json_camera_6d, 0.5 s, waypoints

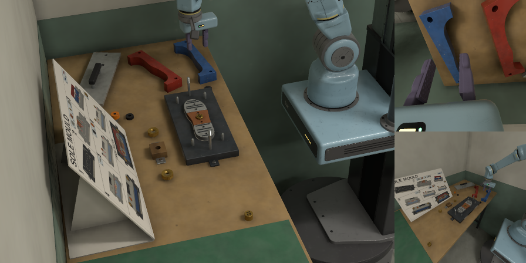R -18 -255 1942, 3 79 61, -93 24 -26, 38. Base. Camera 1106, -4 -79 -62
{"arm": {"position": [-0.018, -0.255, 1.942], "rotation": [0.355, 0.562, -0.747, -0.934, 0.240, -0.263], "gripper": 0.038}, "base": [0.000, 0.000, 0.000]}

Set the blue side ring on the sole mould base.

{"arm": {"position": [-0.010, -0.251, 2.016], "rotation": [0.387, 0.555, -0.736, -0.921, 0.264, -0.286], "gripper": 0.038}, "base": [0.000, 0.000, 0.000]}
